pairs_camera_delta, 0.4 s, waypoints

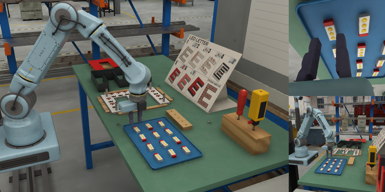R -25 94 1146, 0 91 42, 89 -19 41, 25. Base. Camera 622, 1 -91 -42

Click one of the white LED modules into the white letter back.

position x=-1 y=+33 z=+5 rotation rx=+0.3 ry=+0.2 rz=+0.1 | base forward=+0 left=+0 turn_left=+0.0
